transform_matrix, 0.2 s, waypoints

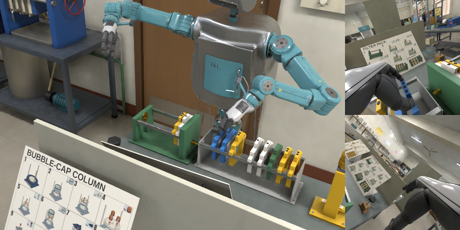R 560 -325 351, 42 23 -88, 77 42 48, 96, tips 15 -12 123, 21 106 124, 4 106 125. L 536 197 170, 8 -42 -90, -100 -4 -7, 34, tips 15 -13 124, 15 -81 126, 6 -43 74. Base. Camera 1632 666 961, -72 -45 -53, -55 84 2
right matrix: -0.482 0.769 0.420 0.560 0.876 0.422 0.232 -0.325 0.002 0.480 -0.877 0.351; gripper: 0.096; thumb: 0.015 -0.012 0.123; index: 0.021 0.106 0.124; middle: 0.004 0.106 0.125
left matrix: 0.007 -0.997 0.078 0.536 -0.905 -0.039 -0.423 0.197 0.425 -0.068 -0.903 0.170; gripper: 0.034; thumb: 0.015 -0.013 0.124; index: 0.015 -0.081 0.126; middle: 0.006 -0.043 0.074
base: 0.000 0.000 0.000

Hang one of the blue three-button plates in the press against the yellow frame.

right matrix: -0.482 0.770 0.419 0.560 0.876 0.422 0.232 -0.325 0.002 0.479 -0.878 0.351
left matrix: 0.009 -0.997 0.078 0.537 -0.906 -0.041 -0.421 0.198 0.423 -0.067 -0.904 0.165
